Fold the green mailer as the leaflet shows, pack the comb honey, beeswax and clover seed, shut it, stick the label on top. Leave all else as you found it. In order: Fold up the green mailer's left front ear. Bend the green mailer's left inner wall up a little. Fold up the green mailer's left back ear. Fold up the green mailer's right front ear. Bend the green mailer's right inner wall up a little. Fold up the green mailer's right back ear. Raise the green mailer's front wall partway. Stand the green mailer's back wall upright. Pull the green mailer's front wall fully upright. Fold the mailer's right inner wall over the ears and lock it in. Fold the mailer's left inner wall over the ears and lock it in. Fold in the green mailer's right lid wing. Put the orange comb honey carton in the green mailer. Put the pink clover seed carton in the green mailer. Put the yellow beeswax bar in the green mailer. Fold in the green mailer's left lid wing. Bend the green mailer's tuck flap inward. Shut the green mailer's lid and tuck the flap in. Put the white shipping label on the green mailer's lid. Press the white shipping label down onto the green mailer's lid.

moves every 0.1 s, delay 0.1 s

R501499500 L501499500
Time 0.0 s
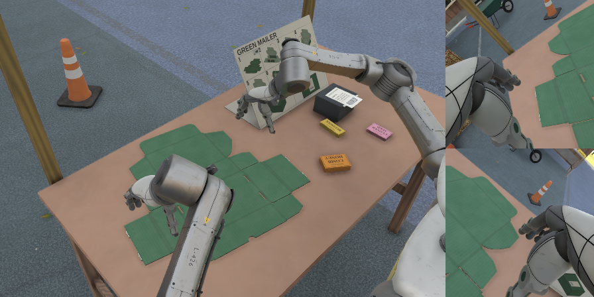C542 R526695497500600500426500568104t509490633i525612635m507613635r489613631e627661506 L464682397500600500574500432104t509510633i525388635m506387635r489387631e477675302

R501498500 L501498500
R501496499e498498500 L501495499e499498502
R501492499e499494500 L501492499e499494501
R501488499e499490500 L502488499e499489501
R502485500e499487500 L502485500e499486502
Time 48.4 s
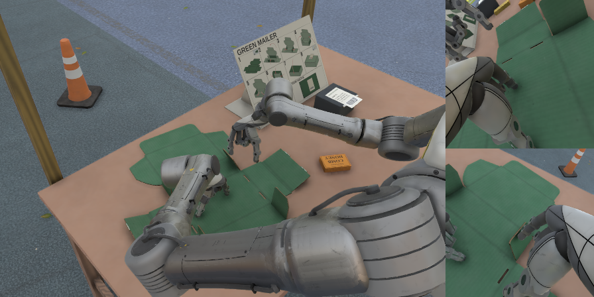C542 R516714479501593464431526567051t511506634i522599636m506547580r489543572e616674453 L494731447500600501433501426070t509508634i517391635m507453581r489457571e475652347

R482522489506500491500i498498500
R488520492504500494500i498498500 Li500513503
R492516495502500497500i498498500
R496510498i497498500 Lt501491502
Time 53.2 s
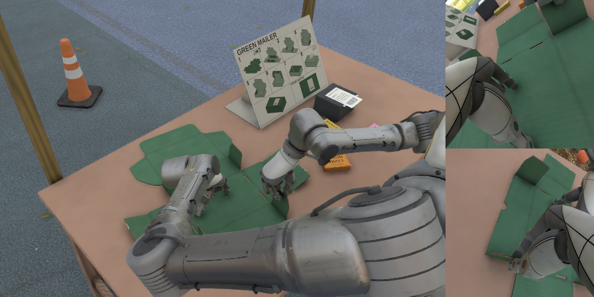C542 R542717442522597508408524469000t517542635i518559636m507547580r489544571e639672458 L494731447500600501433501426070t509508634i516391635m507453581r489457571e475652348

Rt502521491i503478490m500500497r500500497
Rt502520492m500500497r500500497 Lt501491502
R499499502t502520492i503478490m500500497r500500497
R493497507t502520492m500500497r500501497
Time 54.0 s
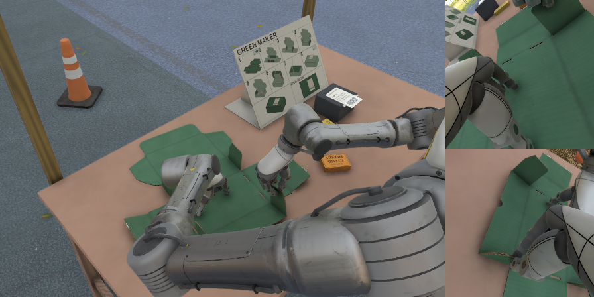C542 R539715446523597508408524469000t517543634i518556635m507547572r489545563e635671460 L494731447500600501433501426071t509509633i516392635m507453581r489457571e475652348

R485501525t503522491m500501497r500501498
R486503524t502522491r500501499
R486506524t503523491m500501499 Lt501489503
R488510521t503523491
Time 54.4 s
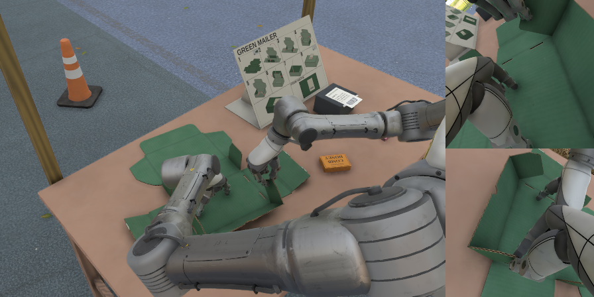C542 R533715454524597507408525468000t517542634i518556635m507548568r489546560e630667464 L494731447500600501433501426071t509509633i516391635m507453581r489457571e475652348

R489514519t503523491i504482492
R491517515t503523490 Lt502489503
R494519511t502518493i502487494 Li501513503
R497518507t501506498i501496498
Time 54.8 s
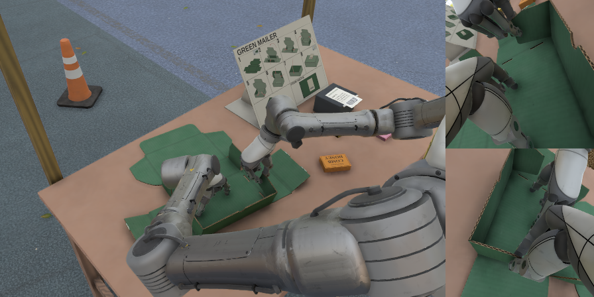C542 R529721461523597507408524469000t517541634i518555634m507548568r489546560e626667464 L494731447500600502433501426070t509508634i516391635m507453581r489457571e475652348

R499516503t500501500i500501500
Rt500501500
R501503500t500500499i500502501
R500498500t500500499i500502500
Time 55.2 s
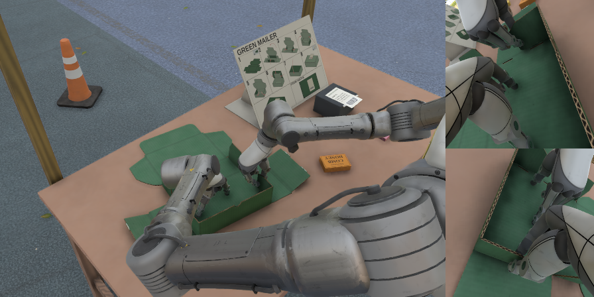C542 R528726463523597508408525469000t517539635i518556634m507548568r489546560e625668463 L494731447500600501433501426070t509508634i517391635m507453581r489457571e475652348

R500497501t500498499i500504500
R499492502t499494500i499508500m500499503r500499503
R498485504t498491500i498512501m500498505r500498506
R495474507i498511501m500499508r500497507 Lt501490502
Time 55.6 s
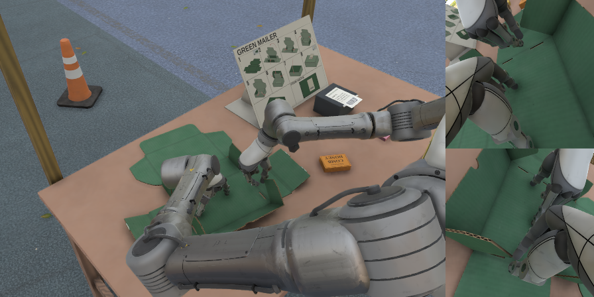C542 R528724463523597508408524469001t516537634i518560634m507548569r489546561e625667464 L494731447500600501433501426070t509508634i517391635m507453581r489457571e475652348

R493466511m500500505r500498507 Lt501491502
R490466518m500500503r500500505 Lt501492502
R485472525i500501500m500500502
R480483535i500501500m500500502r500500502
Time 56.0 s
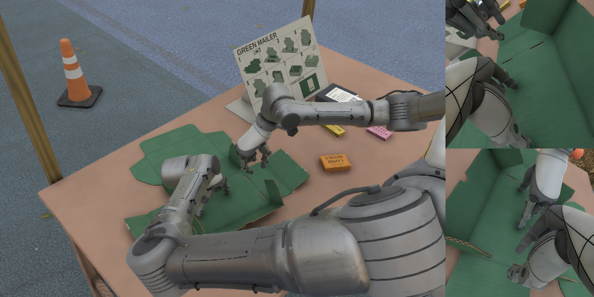C542 R526712467523597508408524469013t515530634i516571635m507547576r489543569e623662469 L494731447500600501433501426070t509509633i517391635m507453581r489457571e475652348

R476492544m500500502 Li500513502
R473496549m500500502 Lt501491502
R473497546m500500502
R483498530m500500502
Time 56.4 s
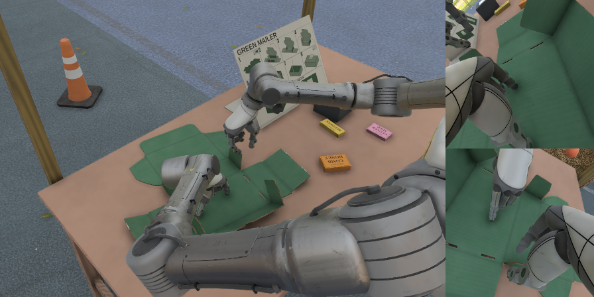C542 R516707484523597508408525469013t515530634i516572635m507547578r489543571e611653473 L494731447500600502433501426071t509509633i516392635m507453581r489457571e475652348

hold
Lt501490502
hold
hold
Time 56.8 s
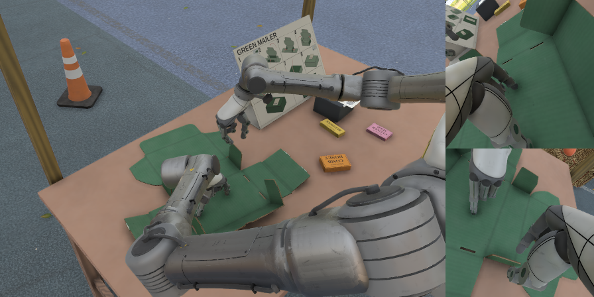C542 R512706491523597508408525469013t515530634i516572635m507547580r489543571e606650474 L494731447500600501433501426071t509509633i516391635m507453581r489457571e475652348

Lt501489503
R499502501
R498502501
hold
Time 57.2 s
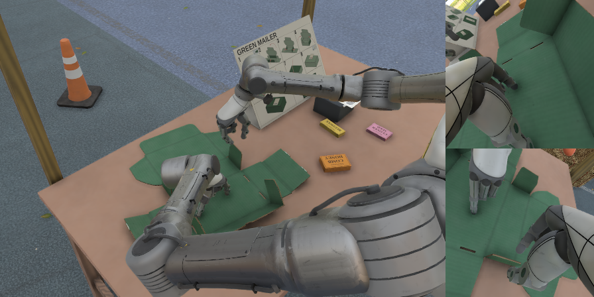C542 R512706492523597508408524469013t515530634i516572635m507547580r489543571e606650474 L494731447500600501433501426070t509509633i516391635m507453581r489457571e475652348

hold
R500501500
hold
R500503500
R500507500
R500513500
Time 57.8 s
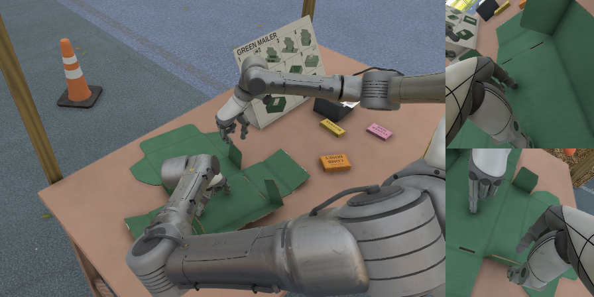C542 R512707492523597508408524469013t515530634i516572635m507547580r489543571e605650474 L494731447500600502433501426070t509508634i516391635m507453581r489457571e475652348

R499519500
R499521500t501503500i500497500
R499519500t501504500i500495500 Lt501491502
R499514500500500501500
